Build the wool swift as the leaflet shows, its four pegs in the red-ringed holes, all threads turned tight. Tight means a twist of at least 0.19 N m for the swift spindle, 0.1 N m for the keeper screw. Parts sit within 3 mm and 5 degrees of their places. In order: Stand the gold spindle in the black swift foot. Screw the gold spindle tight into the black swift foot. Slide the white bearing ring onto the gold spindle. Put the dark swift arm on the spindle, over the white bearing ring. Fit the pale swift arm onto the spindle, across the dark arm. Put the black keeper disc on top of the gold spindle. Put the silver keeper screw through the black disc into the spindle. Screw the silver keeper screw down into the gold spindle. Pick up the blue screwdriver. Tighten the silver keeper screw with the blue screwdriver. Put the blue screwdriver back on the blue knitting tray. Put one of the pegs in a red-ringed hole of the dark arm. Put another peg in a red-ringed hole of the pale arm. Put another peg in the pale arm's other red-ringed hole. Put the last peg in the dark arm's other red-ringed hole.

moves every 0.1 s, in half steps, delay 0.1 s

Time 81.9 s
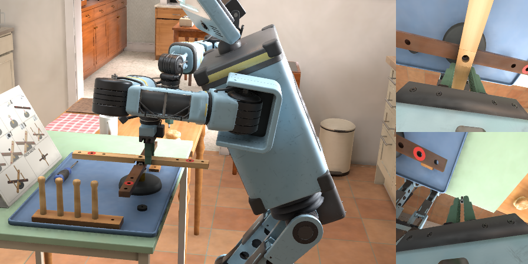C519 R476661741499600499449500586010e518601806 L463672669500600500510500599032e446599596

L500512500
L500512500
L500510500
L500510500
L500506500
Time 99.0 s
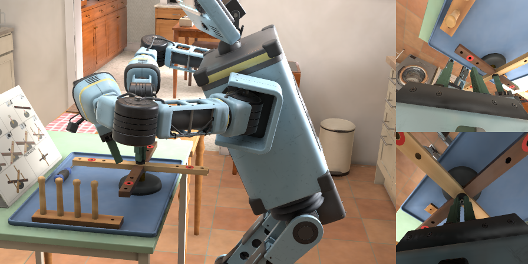C519 R456670670500600500433499426010e461596745 L445651619532594512467500595042e466599546

R500502500500560500500
R500502500500532500500
R500502500500510500500
hold
hold
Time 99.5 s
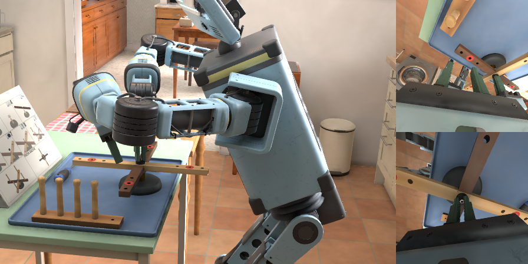C519 R456670670499600500410499456010e461595744 L445651619532594512467500595042e466599546

R500502500500500500510
hold
R500502500500498500500
R500500500
R500500500500488500500
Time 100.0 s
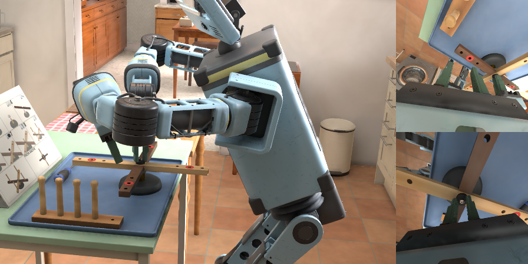C519 R456671670499600500411499455020e461595744 L445651619532594512467500595042e466599546

R500498500500468500500
R500500500500442500500
R500500500500416500500e500500500
R500500500500402500500
R500500500500398500500
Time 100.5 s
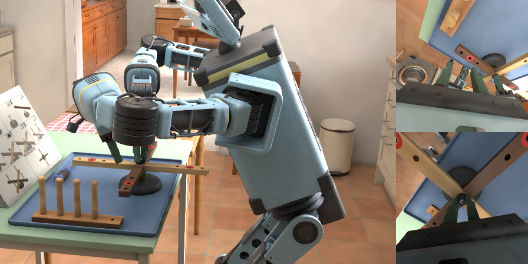C519 R456671670499600500444500417020e461596745 L445651619532594512467500595042e466599546

R500500500500398500500
R500500500500398500500e500502500
R500500500500398500500
R500500500500398500500
R500500500500398500500e500502500
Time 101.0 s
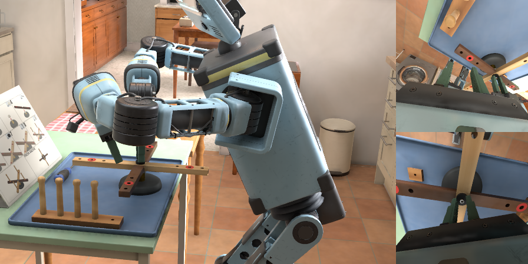C519 R456671670500600500537500407020e461597745 L445651619532594512467500595042e466599546

R499498499499396501500
R500500500499396501500
R500502500500398500500
R500500500500398500500e500498497
R500500500500398500500
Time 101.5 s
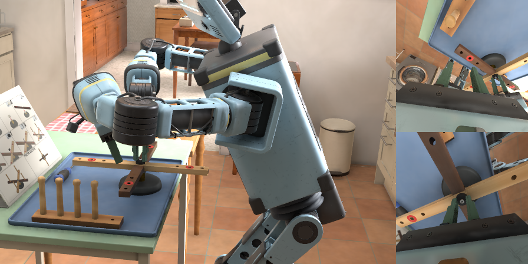C519 R456671670500600499599500488020e461598745 L445651619532594511467500595042e466599546

R500500500501398501500
R500500500501398501500
R500500500500396500500
R500500500500396500500e500502500
R500500500500398500500
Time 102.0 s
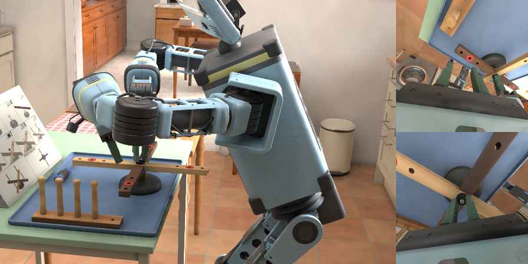C519 R456671670499600500566501576020e461599745 L445651619532594512467500595042e466599546

R500500500500398500500
R500500500500398500500e500500500
R500498500500398500500
R500498500500398500500
R500500500500398500500
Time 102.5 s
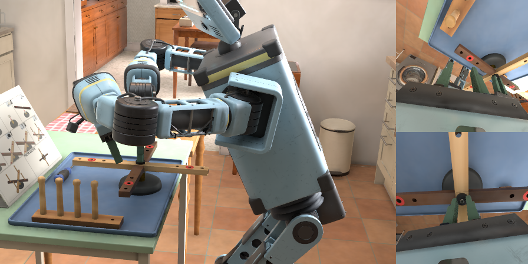C519 R456670670500600499475501597020e461600746 L445651619532594512467500595042e466599546

R500500500501398501500e500498497
R500500500501398501500
R500500500500408500500
R500502500500428500500
R500500500500456500500
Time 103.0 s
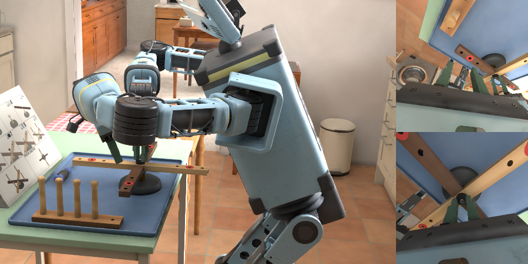C519 R456670670499600500410500544020e460601746 L445651619532594512467500595042e466599546

R500500500500482500500
hold
hold
R500500500500500500480
hold
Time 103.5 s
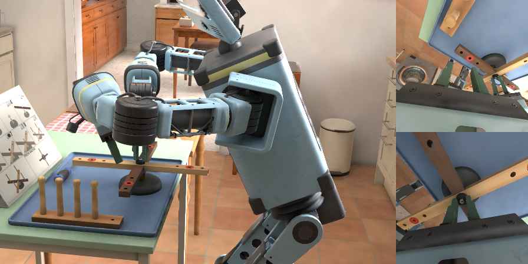C519 R456670670499600499407500536017e460601746 L445651619532594512467500595042e466599546

hold
hold
R500500500500504500500
R500500500500524500500e500494497
R500500500500548500500
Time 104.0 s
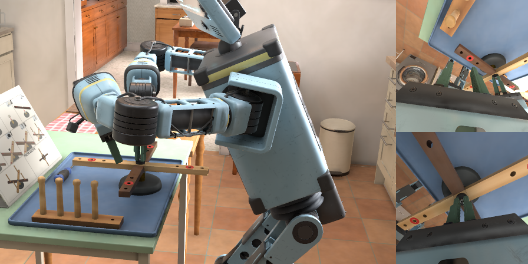C519 R456670670499600500410500543010e460600746 L445651619532594512467500595042e466599546

R500500500500576500500
R500500500500598500500
R500500500500608500500e500496497
R500500500499610499500
R500500500499610499500
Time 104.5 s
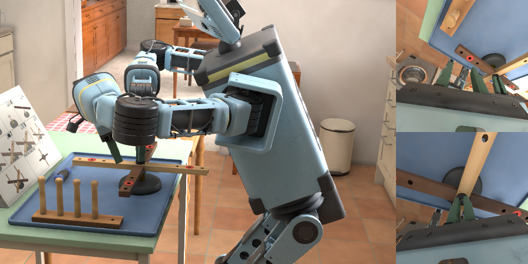C519 R456670670499600500477500597010e460600746 L445651619532594512467500595042e466599546

R500500500500610500500e500496497
R500500500500610500500
R500500500500612500500e501490499
R500500500500612500500
R500500500500610500500
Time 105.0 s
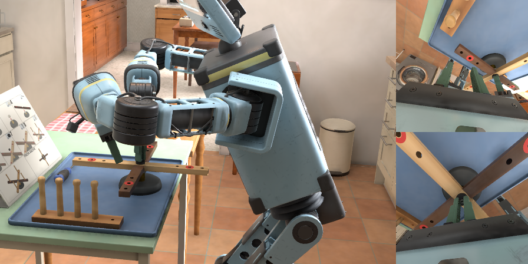C519 R456670670499600500573500568010e461598745 L445651619532594512467500595042e466598546

R500500500500610500500
R500500500500610500500
R500500500500610500500e500494500
R500500500500610500500
R500500500500610500500
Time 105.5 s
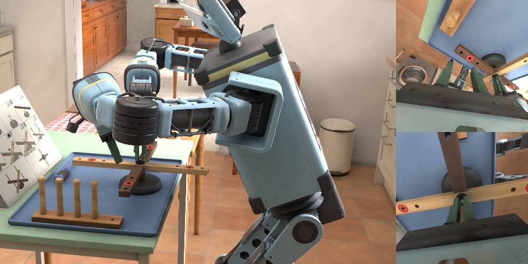C519 R456671670500600500596500472010e461598745 L445651619532594512467500595042e466599546

R500500500499610501500e501492501
R500500500499612501500
R500500500500612500500
R500500500499610499500e500494497
R500500500499610499500
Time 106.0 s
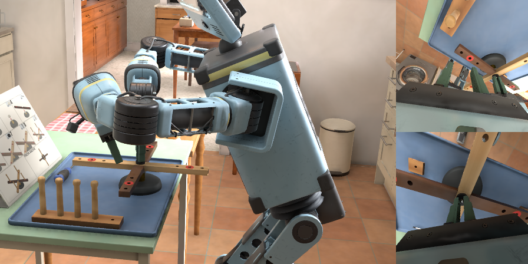C519 R456671670499600499523500403010e461597745 L445651619532594512467500595042e466599546

R500500500500610500500
R500500500500610500500
R500500500500610500500
R500500500500606500500e500494497
R500500500500588500500
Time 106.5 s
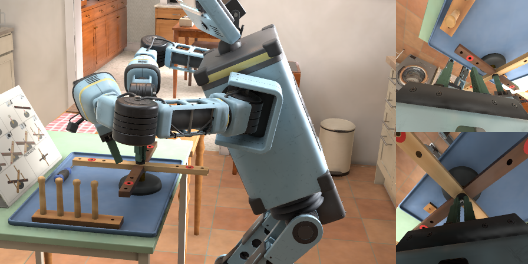C519 R456671670499600500428499430010e461596744 L445651619532594512467500595042e466599546

R500500500499564499500
R500500500499534499500
hold
hold
R500500500500500500510
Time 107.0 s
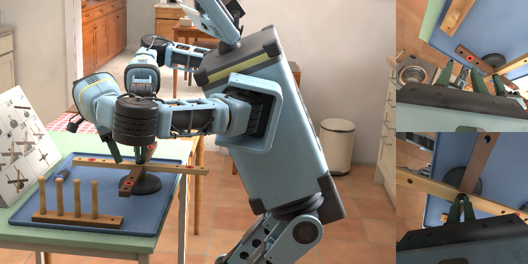C519 R456671670500600499411499455010e461596745 L445651619532594512467500595042e466599546

hold
hold
hold
R500500500500496500500
R500500500500478500500e501492499
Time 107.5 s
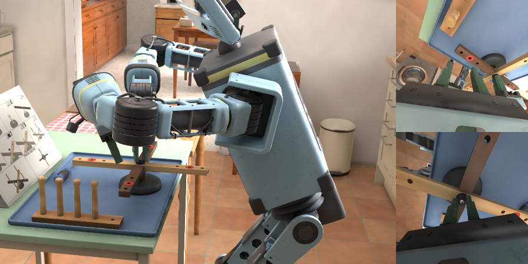C519 R456671670500600499411499454020e461596745 L445651619532594512467500595042e466599546

R500500500500454500500
R500500500501426501500
R500502500501404501500
R500498500500396500500
R500500500500394500500
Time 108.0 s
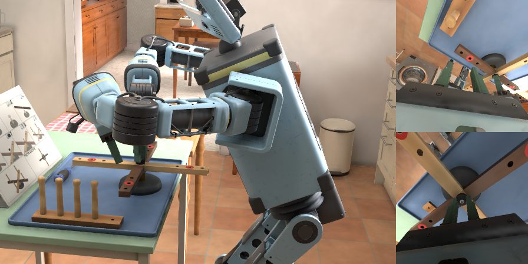C519 R456670670499600500464499407020e461596745 L445651619532594512467500595042e466598546

R500500500500394500500e500500500
R500500500500394500500
R500500500500394500500
R499500501500394500500
R499500501500394500500
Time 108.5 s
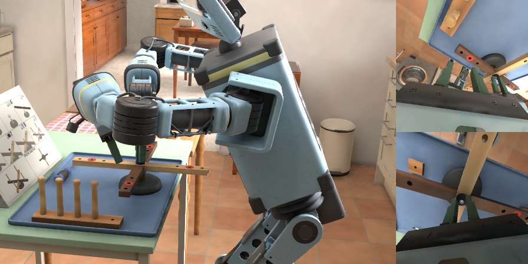C519 R456671670500600500551500414020e461597745 L445651619532594512467500595042e466598546

R500500500500394500500e500498500
R501500499499394501500
R501500499499394501500
R500500500500394500500
R499500501501394501500
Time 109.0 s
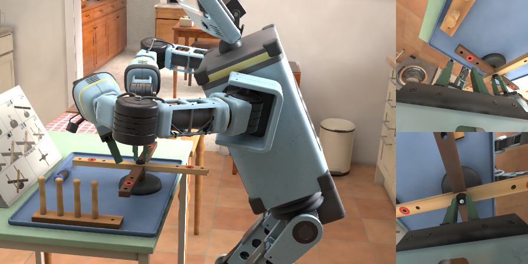C519 R456671670499600499600501497020e461598745 L445651619532594512467500595042e466599546

R500500500501394501500e500498500
R500500500500394500500
R500500500500394500500
R500500500500394500500
R500498500500394500500e500498500
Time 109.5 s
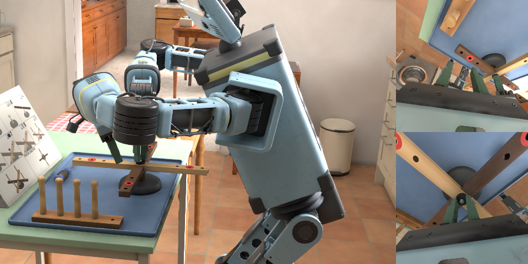C519 R456671670499600499556501583020e461599746 L445651619532594512467500595042e466598546

R500500500500396500500
R500500500501394501500
R500500500501394501500
R500500500500394500500e500498497
R499500499500398500500
